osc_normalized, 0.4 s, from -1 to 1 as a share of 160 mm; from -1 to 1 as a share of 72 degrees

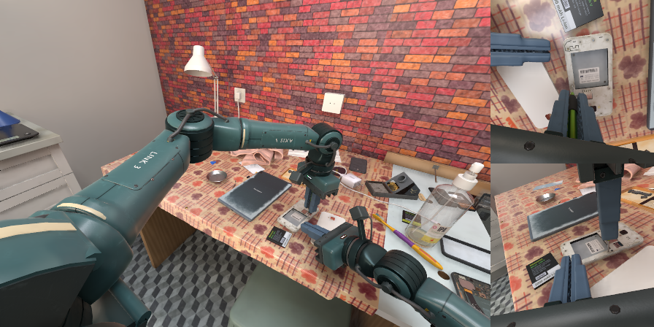R 499 132 42, 37 86 -34, 92 -39 0, 1. L 567 149 58, 1 -1 -100, 53 85 0, 11. Base. Head 35 30. Camera 103 52 455, 71 49 -51, 57 -82 0

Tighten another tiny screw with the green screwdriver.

[0.048, 0.117, -0.063, 0.000, 0.000, 0.003, 1.00, 0.000, 0.000, 0.000, 0.000, 0.000, 0.000, 1.00, 0.000, 0.000, 0.000, 0.000, 0.000]
